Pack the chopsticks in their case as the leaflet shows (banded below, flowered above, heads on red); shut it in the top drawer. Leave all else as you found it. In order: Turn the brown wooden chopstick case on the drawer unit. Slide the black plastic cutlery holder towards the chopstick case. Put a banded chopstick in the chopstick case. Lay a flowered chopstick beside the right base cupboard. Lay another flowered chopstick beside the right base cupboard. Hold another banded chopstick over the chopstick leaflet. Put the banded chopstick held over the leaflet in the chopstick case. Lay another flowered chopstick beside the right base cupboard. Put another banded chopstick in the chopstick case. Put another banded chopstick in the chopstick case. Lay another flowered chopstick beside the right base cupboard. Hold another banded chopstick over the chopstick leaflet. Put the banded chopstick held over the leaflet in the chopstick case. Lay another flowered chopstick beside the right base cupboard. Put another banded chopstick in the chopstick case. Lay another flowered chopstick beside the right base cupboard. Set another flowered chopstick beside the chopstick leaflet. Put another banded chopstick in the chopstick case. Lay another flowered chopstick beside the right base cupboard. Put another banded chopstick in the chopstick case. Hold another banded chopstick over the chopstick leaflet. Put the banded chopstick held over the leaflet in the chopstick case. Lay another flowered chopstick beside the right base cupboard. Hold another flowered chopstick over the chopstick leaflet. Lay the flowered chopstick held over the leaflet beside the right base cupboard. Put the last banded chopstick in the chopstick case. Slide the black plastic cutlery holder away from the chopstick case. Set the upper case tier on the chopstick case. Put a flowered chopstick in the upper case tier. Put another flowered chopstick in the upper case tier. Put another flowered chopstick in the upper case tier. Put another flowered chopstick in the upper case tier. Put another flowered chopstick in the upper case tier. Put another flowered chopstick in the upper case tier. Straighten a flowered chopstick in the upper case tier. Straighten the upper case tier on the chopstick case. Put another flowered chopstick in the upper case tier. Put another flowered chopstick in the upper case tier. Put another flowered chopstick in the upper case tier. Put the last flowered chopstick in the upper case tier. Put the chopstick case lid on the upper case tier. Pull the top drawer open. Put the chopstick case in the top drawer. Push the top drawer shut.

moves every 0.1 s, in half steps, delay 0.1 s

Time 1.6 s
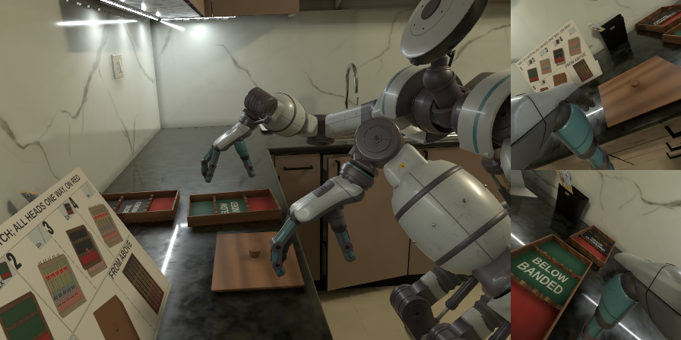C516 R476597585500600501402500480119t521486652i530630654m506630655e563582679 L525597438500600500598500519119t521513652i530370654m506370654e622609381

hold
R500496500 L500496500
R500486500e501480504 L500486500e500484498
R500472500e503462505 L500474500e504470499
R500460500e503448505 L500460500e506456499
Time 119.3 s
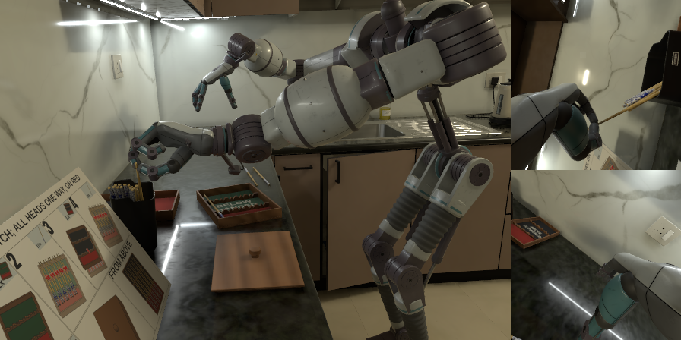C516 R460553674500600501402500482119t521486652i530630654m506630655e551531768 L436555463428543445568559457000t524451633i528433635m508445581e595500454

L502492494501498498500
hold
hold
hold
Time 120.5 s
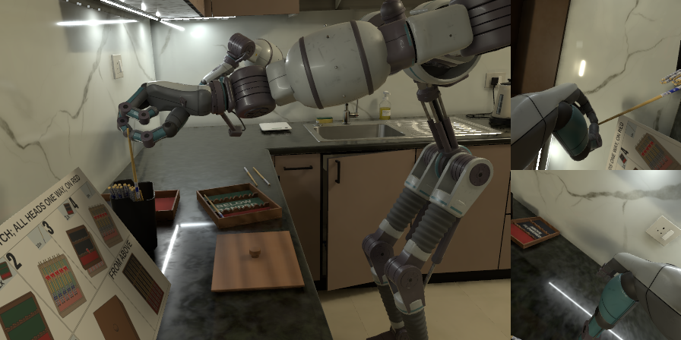C516 R460553674500600501402500482119t521486652i530630654m506630655e551531768 L441532442437549440576554464000t524451633i528433635m508445581e605490452

L506466468
L504476479
L501486487
L501492491
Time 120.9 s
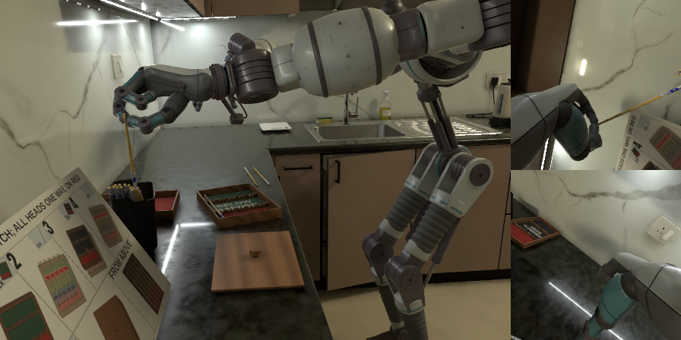C516 R460553674500600501402500482119t521486652i530630654m506630655e551531768 L442526436437549440576554464000t524451633i528433635m508445581e608488451

L500496496500498500500
L501498498
hold
hold
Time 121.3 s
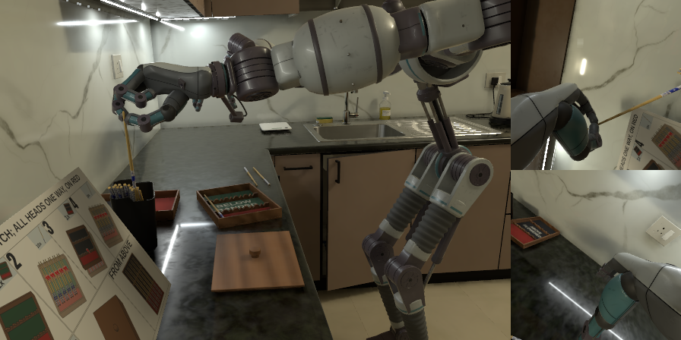C516 R460553674500600501402500482119t521486652i530630654m506630655e551531768 L442525435437549440576554464000t524451633i528433635m508445581e609488451

L501478539488496492500
L505458577479490484500e486466507
L506446601474488478500e479466510
L509460601474488474500e471472512
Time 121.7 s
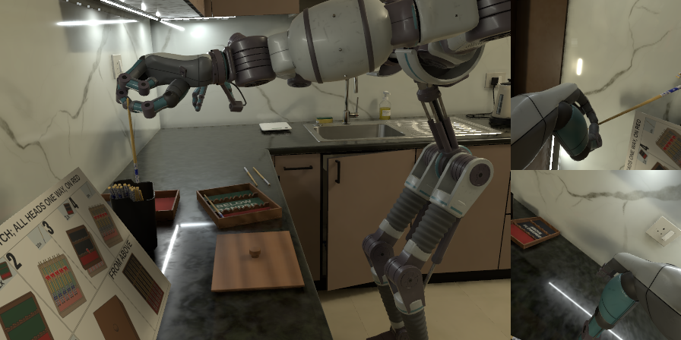C516 R460553674500600501402500482119t521486652i530630654m506630655e551531768 L443519444443547433581546463000t524451633i528433635m508445581e607484452

L506466597475490472500e460464517
L506474590476492470500
L507482585477494469500e451460523
L508486584480496468500e450464525
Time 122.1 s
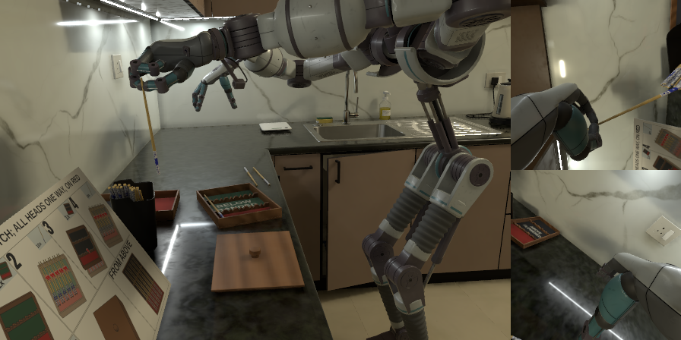C516 R460553674500600501402501482119t521486652i530630654m506630655e551531768 L445513463456544422590522462000t524451633i528434635m508445581e600477455

L506496583484498466500e447458530
L505498580484500466500e446448536
L506502575484502466500e446456536
L505506573485502464500e446476532
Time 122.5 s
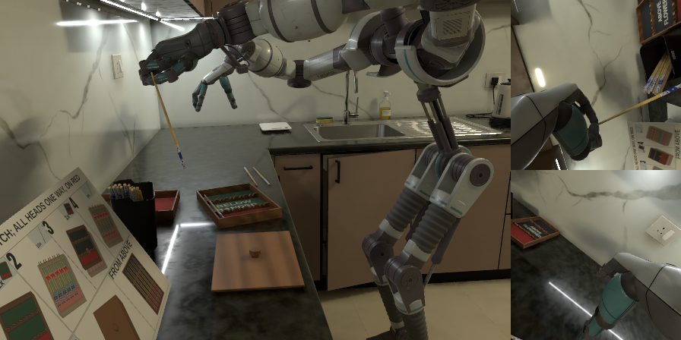C516 R460553674500600501402501482119t521486652i530630654m506630655e551531768 L447512479466542416592496461000t524451633i528434635m508445581e590469460

L505512570488504464500
L504518567490508465500
L505516565491510466500
L507520562491510466500
